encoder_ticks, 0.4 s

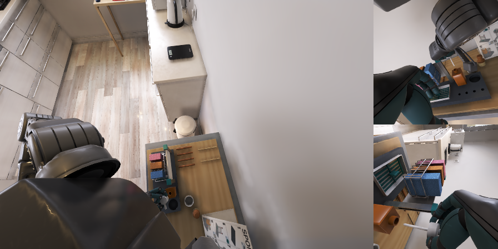R joints -35 16 -87 111 -98 -81 19, 57 40 229, 66 -48 -58, 62 78 5, 24, tips 15 26 124, 23 65 126, 6 65 125, -10 43 56. L joints -41 56 -108 120 -102 -98 112, -150 163 243, 19 -9 -98, -97 11 -20, 52, tips 15 -13 125, 23 -81 126, 7 -80 125, -10 -40 66. Torso joints 708. Base. Camera 197 45 888, 25 30 -92, 77 -64 0
1649,2227,1056,3309,936,1121,2259,24,15,26,124,23,65,126,6,65,125,-10,43,56,1584,2686,815,3419,890,932,3321,52,15,-13,125,23,-81,126,7,-80,125,-10,-40,66,708,0,0,2048

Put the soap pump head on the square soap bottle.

1663,2223,1067,3274,953,1141,2258,9,17,49,117,22,51,122,5,55,120,-10,43,56,1584,2687,815,3419,890,932,3321,52,15,-13,125,23,-80,126,7,-80,125,-10,-40,66,708,0,0,2048
